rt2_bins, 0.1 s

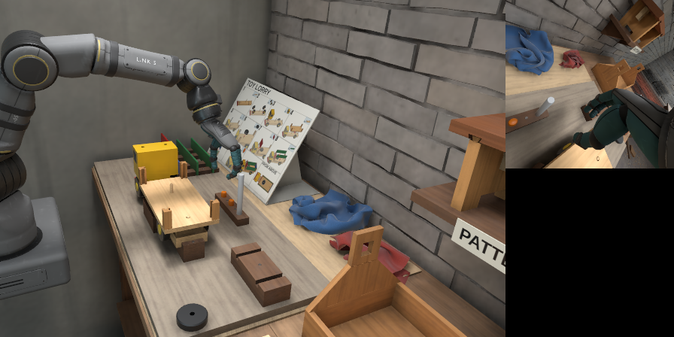R 517 -129 183, -5 10 -99, 40 -91 -11, 38, tips 12 14 104, 20 65 105, 5 65 105. Camera 147 -914 576, 45 79 -41, 88 -47 6

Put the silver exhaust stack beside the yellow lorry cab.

0 137 132 128 125 125 140 135 128 128 128 128 128 128 128 128 128
